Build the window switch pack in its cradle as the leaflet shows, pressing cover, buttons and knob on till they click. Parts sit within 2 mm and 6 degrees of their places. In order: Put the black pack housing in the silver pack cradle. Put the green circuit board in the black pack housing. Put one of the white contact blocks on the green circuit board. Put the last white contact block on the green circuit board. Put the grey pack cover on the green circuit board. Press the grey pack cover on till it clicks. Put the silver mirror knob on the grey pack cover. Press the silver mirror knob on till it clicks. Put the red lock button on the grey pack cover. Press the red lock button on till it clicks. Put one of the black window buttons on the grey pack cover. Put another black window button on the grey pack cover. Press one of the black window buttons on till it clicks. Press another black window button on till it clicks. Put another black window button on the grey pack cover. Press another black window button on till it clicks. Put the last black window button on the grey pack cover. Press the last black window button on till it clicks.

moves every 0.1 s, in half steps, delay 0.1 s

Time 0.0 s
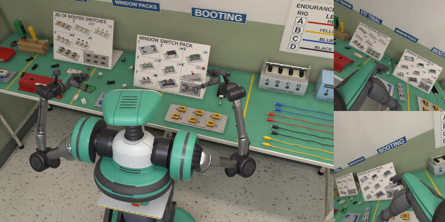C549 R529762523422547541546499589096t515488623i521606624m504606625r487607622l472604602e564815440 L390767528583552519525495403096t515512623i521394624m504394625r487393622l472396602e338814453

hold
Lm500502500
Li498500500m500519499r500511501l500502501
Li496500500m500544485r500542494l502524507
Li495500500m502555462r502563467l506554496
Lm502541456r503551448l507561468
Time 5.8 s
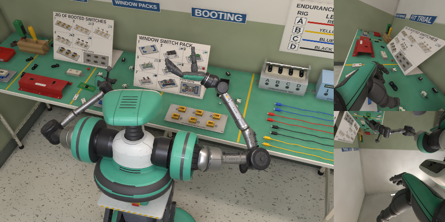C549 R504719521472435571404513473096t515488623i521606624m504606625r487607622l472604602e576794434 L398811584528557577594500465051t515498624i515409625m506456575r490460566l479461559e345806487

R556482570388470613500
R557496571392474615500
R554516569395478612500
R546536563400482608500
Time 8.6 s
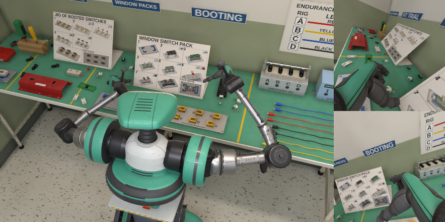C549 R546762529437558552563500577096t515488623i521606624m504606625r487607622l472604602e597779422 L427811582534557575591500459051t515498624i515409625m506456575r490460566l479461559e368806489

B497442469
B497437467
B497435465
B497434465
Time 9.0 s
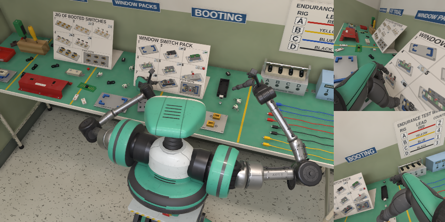C549 R581762512442558558570500571096t515488623i521606624m504606625r487607622l472604602e621779400 L467811576540557571587500451051t515498624i515409625m506456575r490460566l479461559e399806489

B497434465
B498436466
B498440467
B498444470
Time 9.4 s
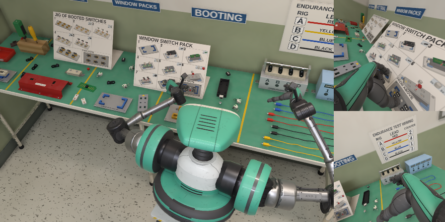C549 R615762491448558563577500564096t515488623i521606624m504606625r487607622l472604602e644779375 L509811566547558567582500442051t515498624i515409625m506456575r490460566l479461559e432806486

B498449473
B498456476
B499464480
R495498502500500500500 B499472485
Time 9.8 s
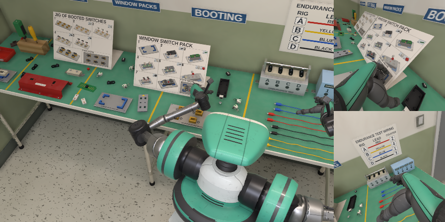C549 R638762473452557567581500558096t515488623i521606624m504606625r487607622l472604602e658779356 L537811555552558563577500437051t515498624i515409625m506456575r490460566l479461559e455806481

B500481490
B500490495
hold
hold
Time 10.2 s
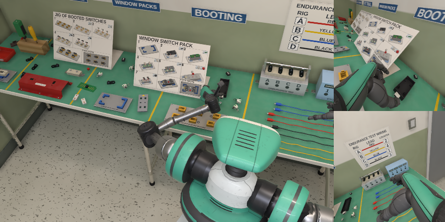C549 R644762469454557568582500557096t515488623i521606624m504606625r487607622l472604602e662779351 L544811553553558562576500435051t515498624i515409625m506456575r490460566l479461559e461806480

hold
hold
hold
hold
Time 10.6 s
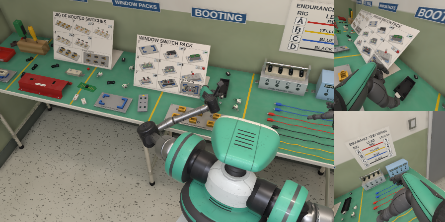C549 R644762469454557567582500557096t515488623i521606624m504606625r487607622l472604602e662779351 L544811553553557562576500435051t515498624i515409625m506456575r490460566l479461559e461806480

hold
L514504521493492505500
L529508540487484511500
L541510551481478515500
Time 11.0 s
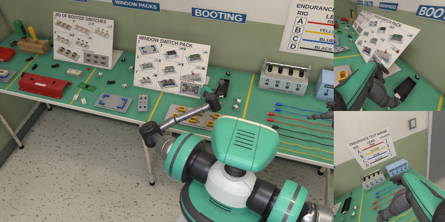C549 R643762469454558568582500557096t515488623i521606624m504606625r487607622l472604602e662779351 L546812557547562562580500439051t515498624i515409625m506456575r490460566l479461559e469809483

L541510551478476516500
L538510547476474515500
L536512546477474513500
L535514546476474512500
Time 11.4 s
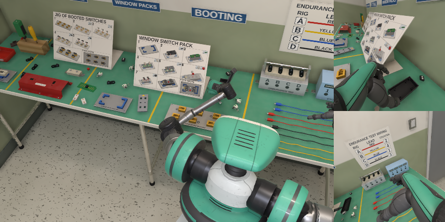C549 R643762469454558567582500557096t515488623i521606624m504606625r487607622l472604602e662779351 L553815567529576558589500455051t515498624i515409625m506456575r490460566l479461559e492809490

L534516543476474512500
L531520539477476510500
L526522536480480508500
L517528527486486504500
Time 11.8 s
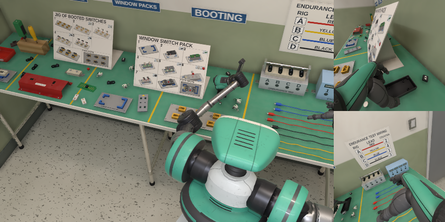C549 R643762469454558567582500557096t515488623i521606624m504606625r487607622l472604602e662779351 L559819576515587547596500471051t515498624i515409625m506456575r490460566l479461559e514800493

L511532517495492502500
L504528509
L502518505500500500500
L499508502
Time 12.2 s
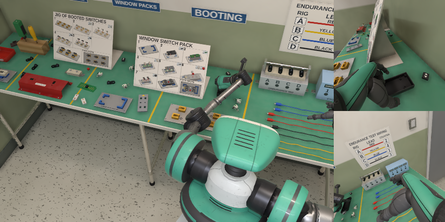C549 R643762469454557567582500557096t515488623i521606624m504606625r487607622l472604602e662779351 L561825578512588545597500474051t515498624i515409625m506456575r490460566l479461559e519798492

L500504500
hold
hold
hold
L498508504
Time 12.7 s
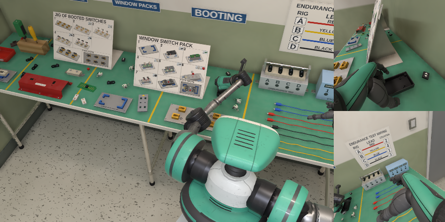C549 R643762469454557567582500557096t515488623i521606624m504606625r487607622l472604602e662779351 L561826578512588545597500474051t515498624i515409625m506456575r490460566l479461559e519799492

L495516509
L497520510
L498518508500498500500
L498516504
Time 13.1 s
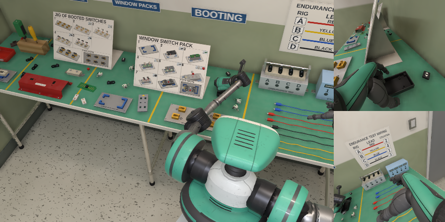C549 R643762469454557567582500557096t515488623i521606624m504606625r487607622l472604602e662779351 L560829580512588545597500474051t515498624i515409625m506456575r490460566l479461559e520799492

L497514501
hold
hold
hold
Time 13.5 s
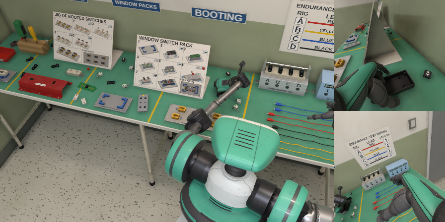C549 R643762469454557567582500557096t515488623i521606624m504606625r487607622l472604602e662779351 L560831580512588545597500475051t515498624i515409625m506456575r490460566l479461559e520799491

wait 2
Rm500499500
Ri498500500m500485500r500492501l500498501
Ri496500500m500453485r500462496l502480507
Ri495500500m501445465r502437471l505449498
Rm502458453r502446450l507438471 L500500500
Ri498500500m502482464r502474451l505458452
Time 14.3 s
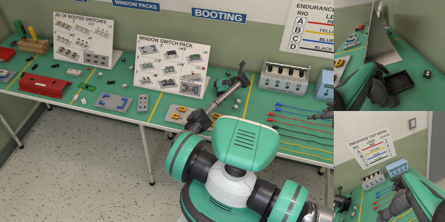C549 R643762469454557567582500557076t515488623i517605624m505553601r488553606l475566607e662779351 L560831580512588545597500475051t515498624i515409625m506456575r490460566l479461559e520799491

Rr501495473l502485463
hold
Rr501500498l501500497
Rt500505501i500495501r500501498l501501496 Lt499494500i500505500
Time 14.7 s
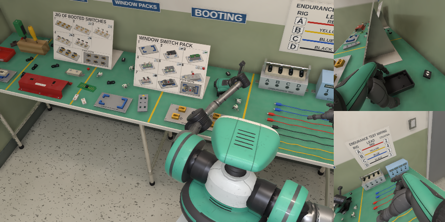C549 R643762469454557567582500557072t515488623i515606624m506543575r490540567l479538563e662779351 L560831581512588545597500475051t515498624i515409625m506456575r490460566l479461559e520799491

Rt500511501i500489501
Rt500512501i500489501l500501498 Lt500495500
Rt500511499i500488496 Lt500495500i500505500
Rt500510493i500487487 Lt500495500i500505500
